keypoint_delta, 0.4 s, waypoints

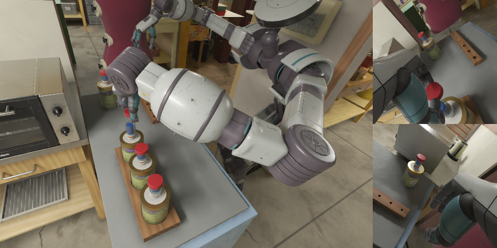R -191 416 1144, 0 100 1, -86 0 -51, 47, tips 22 24 153, 34 91 155, 9 92 155. L -152 437 544, -1 100 1, 51 1 -86, 21, tips 24 -29 133, 25 -86 135, 9 -55 82. Camera 673, 7 64 76, 99 -11 0

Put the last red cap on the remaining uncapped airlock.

R500500500504500503496500498t500500500i500500500 L504503479495499512511500486t500498499i501504499m500500501
